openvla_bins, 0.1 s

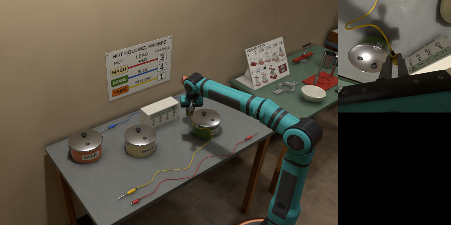R 107 2 1772, -6 63 77, -99 5 -12, 14. Base. Camera 1234, 4 -80 -59

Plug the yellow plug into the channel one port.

111 130 133 128 118 120 0 128 128 128
